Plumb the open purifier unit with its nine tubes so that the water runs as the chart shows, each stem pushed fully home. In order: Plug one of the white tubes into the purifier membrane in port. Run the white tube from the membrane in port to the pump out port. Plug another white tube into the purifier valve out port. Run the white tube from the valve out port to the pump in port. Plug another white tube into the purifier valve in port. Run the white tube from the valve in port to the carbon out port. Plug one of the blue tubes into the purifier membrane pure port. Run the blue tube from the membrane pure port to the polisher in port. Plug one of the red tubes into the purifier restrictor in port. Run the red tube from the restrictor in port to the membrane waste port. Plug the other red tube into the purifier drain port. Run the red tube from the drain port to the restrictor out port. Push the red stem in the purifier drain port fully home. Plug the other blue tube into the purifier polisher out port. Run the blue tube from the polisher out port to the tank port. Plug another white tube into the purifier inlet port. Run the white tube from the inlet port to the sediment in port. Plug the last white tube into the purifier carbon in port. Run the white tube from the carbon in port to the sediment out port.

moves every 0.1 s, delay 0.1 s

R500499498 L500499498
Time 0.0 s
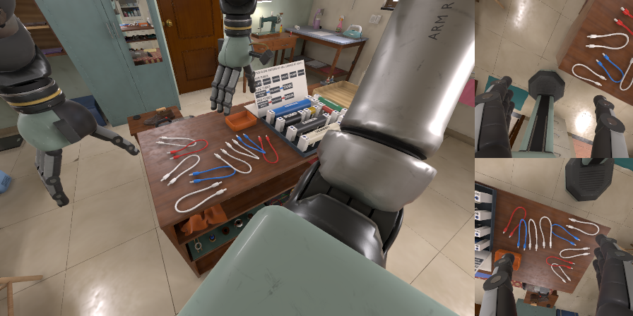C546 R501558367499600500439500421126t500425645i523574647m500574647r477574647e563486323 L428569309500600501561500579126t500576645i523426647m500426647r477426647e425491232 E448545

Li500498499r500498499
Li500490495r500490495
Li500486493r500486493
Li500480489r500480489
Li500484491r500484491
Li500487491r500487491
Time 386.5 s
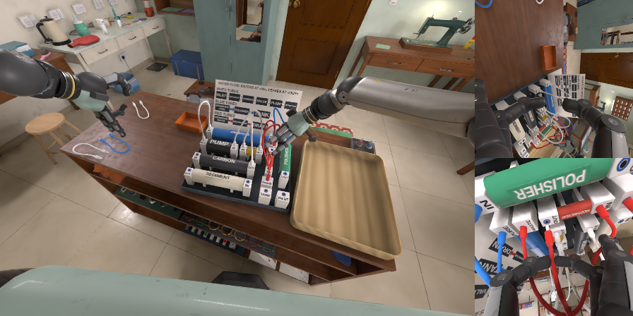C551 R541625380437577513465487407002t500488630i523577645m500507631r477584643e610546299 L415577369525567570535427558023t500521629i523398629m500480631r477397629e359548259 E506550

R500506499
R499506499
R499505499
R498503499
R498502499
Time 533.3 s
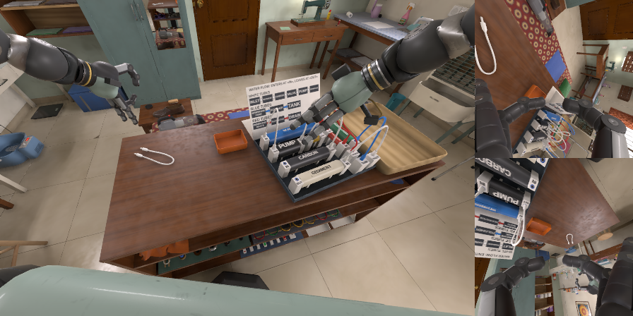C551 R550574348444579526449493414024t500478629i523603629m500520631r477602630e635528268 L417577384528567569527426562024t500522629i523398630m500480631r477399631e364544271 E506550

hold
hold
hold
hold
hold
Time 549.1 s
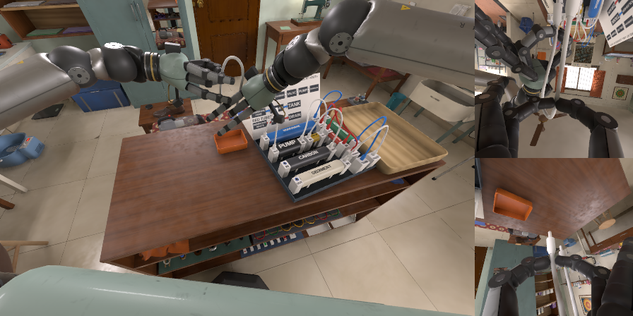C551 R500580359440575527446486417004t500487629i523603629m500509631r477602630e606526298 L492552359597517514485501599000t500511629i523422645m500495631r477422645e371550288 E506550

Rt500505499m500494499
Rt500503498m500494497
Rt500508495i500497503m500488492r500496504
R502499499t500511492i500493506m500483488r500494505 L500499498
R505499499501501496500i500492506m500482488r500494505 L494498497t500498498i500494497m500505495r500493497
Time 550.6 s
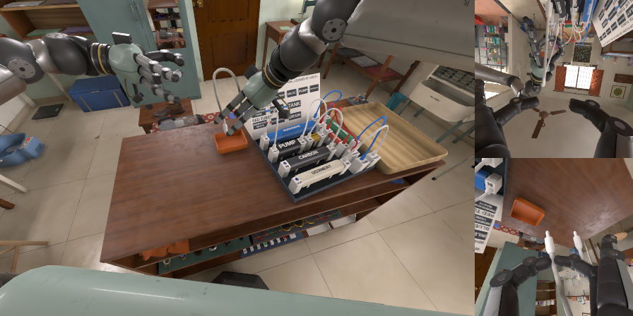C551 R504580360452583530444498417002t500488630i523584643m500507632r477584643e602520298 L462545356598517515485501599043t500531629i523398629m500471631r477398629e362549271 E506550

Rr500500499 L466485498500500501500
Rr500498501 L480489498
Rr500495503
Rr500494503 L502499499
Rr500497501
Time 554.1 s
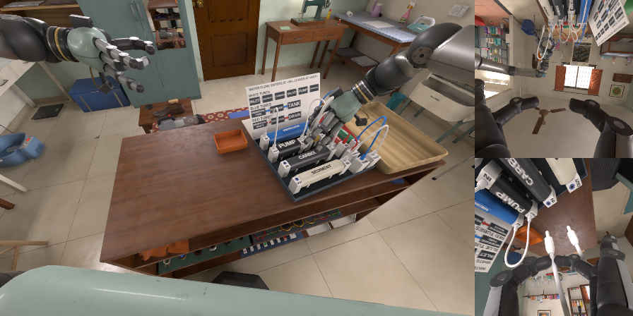C551 R560599359439579505485495401002t500488630i523584643m500507632r477578645e627533281 L453540356597517515485501599043t500531629i523398629m500471631r477397629e361548268 E506550

R490534497e498513507
R490533497
R491531497
R494518497
R498505498
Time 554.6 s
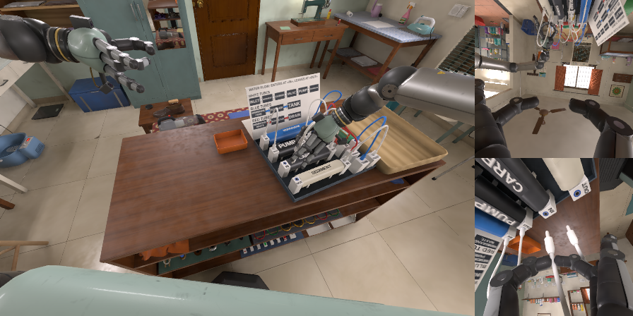C551 R554617358439579505485495401002t500488630i523584643m500507632r477578645e626540284 L453540356597517515485501599043t500531629i523398629m500471631r477397629e361548267 E506550

hold
hold
hold
hold
R501499500
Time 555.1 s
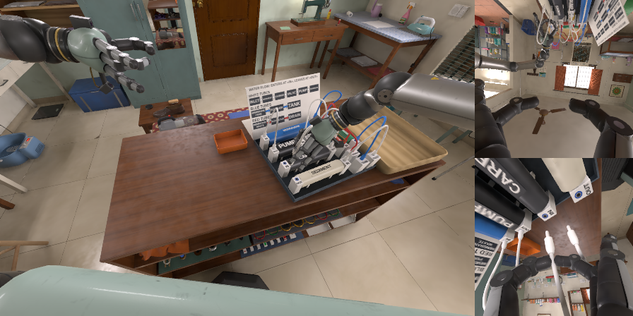C551 R554617358439579506485496401002t500488630i523584643m500507632r477578645e626540284 L453540356597517515485501599043t500531629i523398629m500471631r477397629e361548267 E506550

hold
hold
hold
hold
R497508501499501501500
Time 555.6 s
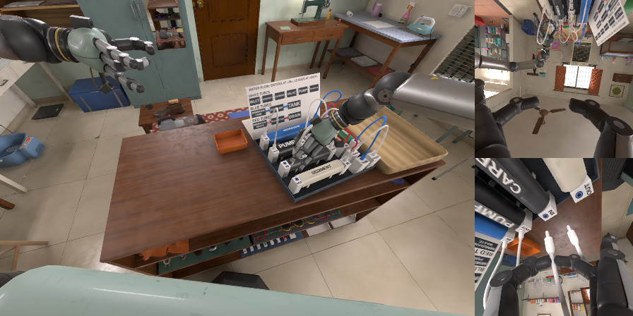C551 R554617358439579506485496401002t500488630i523584643m500507632r477578645e626540284 L453540356597517515485501599043t500531629i523398629m500471631r477397629e361548267 E506550

R495518503498501501500
R494521503498501501500
R494519502
R495517501499501500500
R496513500
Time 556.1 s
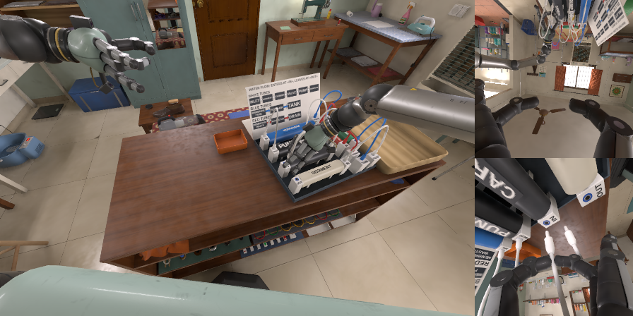C551 R551628360438578504483492402002t500488630i523584643m500507632r477578645e623546288 L453540356597517515485501599043t500531629i523398629m500471631r477397629e361548267 E506550

R498507499
hold
hold
R500502499
R500505499
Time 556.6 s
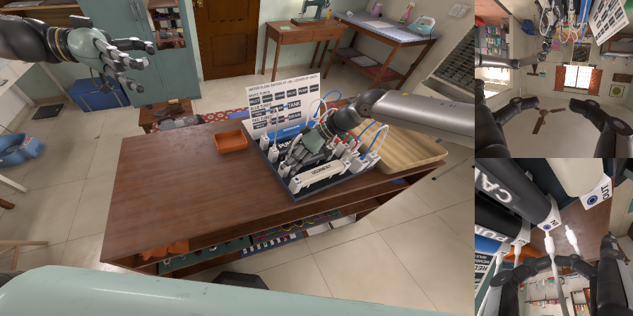C551 R550630360438578504483492402002t500488630i523584643m500507632r477578645e623547289 L452540356597517515485501599043t500531629i523398629m500471631r477397629e361548267 E506550

R500506499
R499504499
R498503499
R498503499
R499503499499501500500
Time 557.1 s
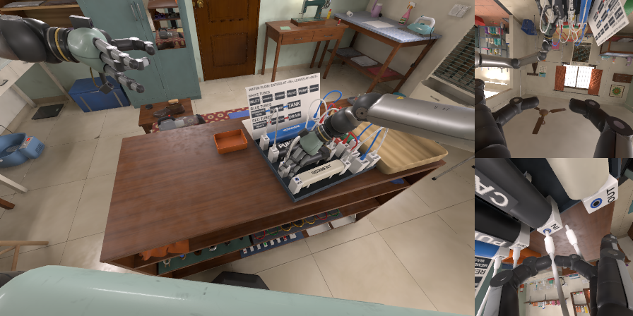C551 R549633360438579504483492402002t500488630i523584643m500507632r477578645e622548290 L453540356597517515485501599043t500531629i523398629m500471631r477397629e361548267 E506550

R500502500497500501500
R501503501495500502500
R502505502494500502500
R503507500496500502500
R503509497
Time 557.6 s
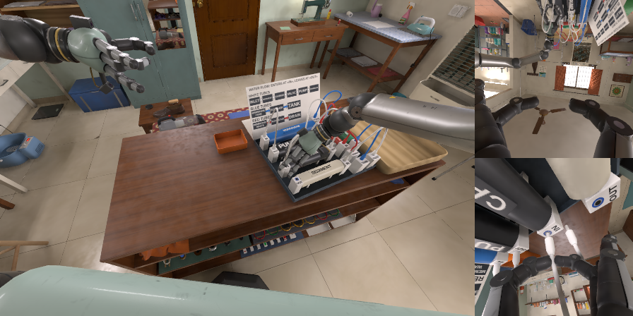C551 R550634361436577499484485403002t500488629i523584643m500508631r477578645e619550293 L453540356597517515485501599043t500531629i523398629m500471631r477397629e361548267 E506550

hold
R501504497
hold
hold
hold
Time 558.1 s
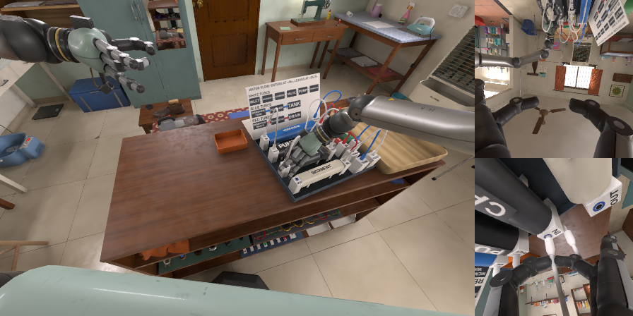C551 R550636361436576499484484403002t500488629i523584643m500507631r477578645e619551293 L453540356597517515485501599043t500531629i523398629m500471631r477397629e361548268 E506550

R502505498
R502507497
R503510496
R503512495
R503514495
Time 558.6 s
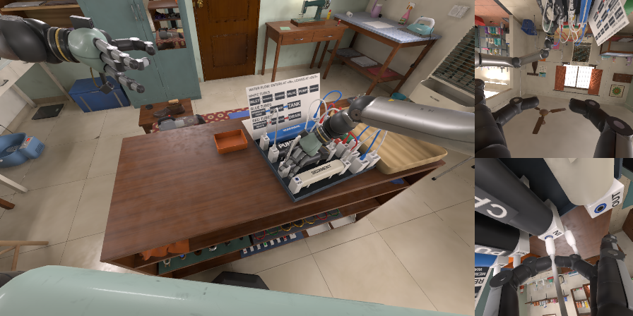C551 R551636361435576499484485402002t500488628i523584643m500508630r477578645e620551293 L453540356597517515485501599043t500531629i523398629m500471631r477397629e361548268 E506550

R503516495
R503516495m500483491
R502514495t500510496
R501515495
R501516494
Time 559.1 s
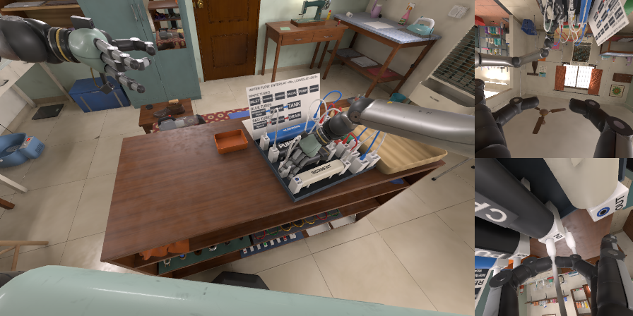C551 R551638362435576500484486402002t500489626i523584643m500508629r477578645e620552294 L453540356597517515485501599043t500531629i523398629m500471631r477397629e361548269 E506550

R500517494
R500518494
hold
R500516493
R501511495
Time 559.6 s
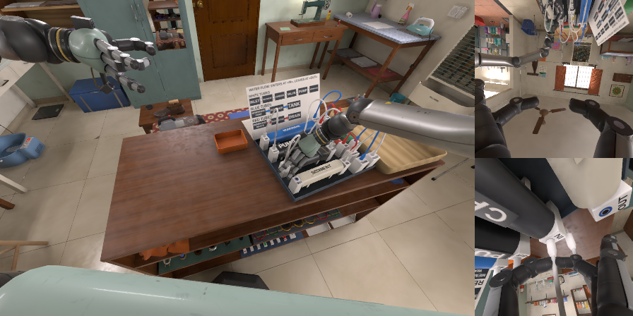C551 R550638362436577500484486402001t500489626i523584643m500508628r477578645e619552294 L453540356597517515485501599043t500531629i523398629m500471631r477397629e361548269 E506550

R501506496
R501505497
hold
L501499498
hold
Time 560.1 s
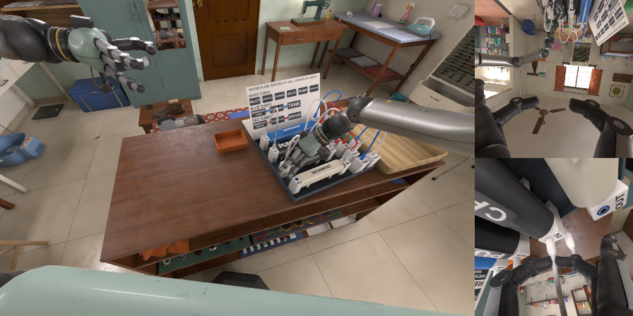C551 R550637362436577499484485403002t500489627i523584643m500508629r477578645e619552293 L453540356597517515485501599043t500531629i523398629m500471631r477397629e361548268 E506550

R501505497
R501501497
R500496497
R500496498
R500497498
